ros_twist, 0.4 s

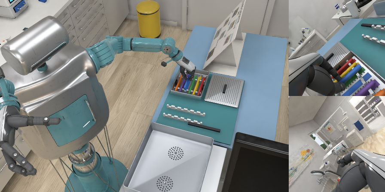R 510 -151 705, 83 55 -10, 54 -84 -11, 96, tips 15 -12 123, 21 106 124, 4 106 125. L 156 656 77, 2 2 -100, -86 -50 -3, 0, tips 15 -37 124, 16 -57 126, 7 -45 62. Base. Camera 947 -158 1233, -55 36 -75, 63 77 -9

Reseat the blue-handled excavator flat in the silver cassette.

right_twist: {linear: {x: 0.000, y: 0.000, z: 0.000}, angular: {x: 0.00, y: 0.00, z: 0.00}}
right_gripper: {position: 0.096}
right_thumb: {thumb_x: 0.000, thumb_y: 0.000, thumb_z: 0.000}
right_index: {index_x: 0.000, index_y: 0.000, index_z: 0.000}
right_middle: {middle_x: 0.000, middle_y: 0.000, middle_z: 0.000}
left_twist: {linear: {x: -0.003, y: 0.005, z: -0.015}, angular: {x: -0.03, y: 0.02, z: 0.00}}
left_gripper: {position: 0.000}
left_thumb: {thumb_x: 0.000, thumb_y: 0.000, thumb_z: 0.000}
left_index: {index_x: 0.000, index_y: 0.000, index_z: 0.000}
left_middle: {middle_x: 0.000, middle_y: 0.000, middle_z: 0.000}
cmd_vel: {linear: {x: 0.000, y: 0.000}, angular: {z: 0.000}}
